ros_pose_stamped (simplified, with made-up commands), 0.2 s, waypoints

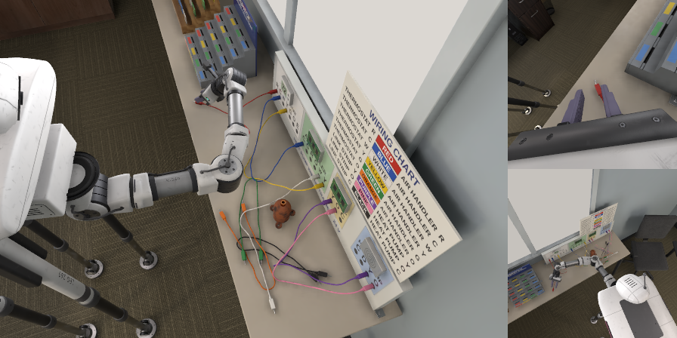R 524 505 846, -58 41 -71, 58 82 0, 32. Base. Camera 609 -462 1850, 6 52 -85, 99 -12 0
pose: {position: {x: 0.5235, y: 0.5052, z: 0.8460}, orientation: {x: -0.279, y: -0.881, z: -0.116, w: 0.363}}
gripper: {position: 0.0319}
base: {forward: 0.0000, left: 0.0000, turn_left: 0.000}

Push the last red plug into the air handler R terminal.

pose: {position: {x: 0.5211, y: 0.5054, z: 0.8127}, orientation: {x: -0.267, y: -0.885, z: -0.112, w: 0.365}}
base: {forward: -0.0004, left: 0.0004, turn_left: 0.000}
